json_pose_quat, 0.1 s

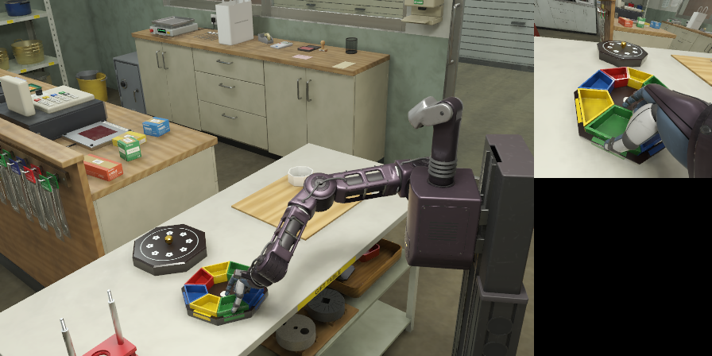R 587 134 45, 42 26 -87, 47 -88 -4, 43, tips 12 2 105, 13 78 106, 5 38 53, -9 36 47, -19 36 43. Base. Camera 220 1241 1013, 19 -87 -46, -98 -19 -5
{"arm": {"position": [0.587, 0.134, 0.045], "rotation": [0.080, -0.938, -0.230, -0.245], "gripper": 0.043, "thumb": [0.012, 0.002, 0.105], "index": [0.013, 0.078, 0.106], "middle": [0.005, 0.038, 0.053], "ring": [-0.009, 0.036, 0.047], "little": [-0.019, 0.036, 0.043]}, "base": [0.000, 0.000, 0.000]}

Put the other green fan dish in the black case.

{"arm": {"position": [0.587, 0.130, 0.070], "rotation": [0.082, -0.939, -0.230, -0.243], "gripper": 0.050, "thumb": [0.012, -0.004, 0.105], "index": [0.013, 0.082, 0.106], "middle": [0.005, 0.036, 0.059], "ring": [-0.009, 0.034, 0.052], "little": [-0.018, 0.033, 0.047]}}
